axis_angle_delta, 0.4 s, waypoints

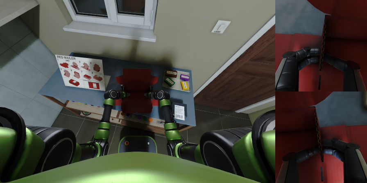R 543 -111 11, 52 0 -86, 0 -100 0, 0, tips 0 -6 127, 12 8 129, -12 9 131. L 542 130 11, 51 0 -86, 0 -100 0, 0, tips 0 6 127, 12 -8 129, -12 -8 131. Base. Camera 96 1 833, 50 0 -86, 1 -100 0

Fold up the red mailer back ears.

right position: 1.0 -0.4 -0.5; rotation: -0.01 1.00 0.00 1.1; thumb: 0.0 1.2 -0.7; index: 0.0 -1.1 -0.6; middle: 0.0 -1.3 -1.0
left position: 1.0 -0.4 -0.5; rotation: -0.30 0.92 -0.24 0.8; thumb: 0.0 -1.1 -0.6; index: 0.0 1.2 -0.6; middle: 0.0 1.2 -0.8
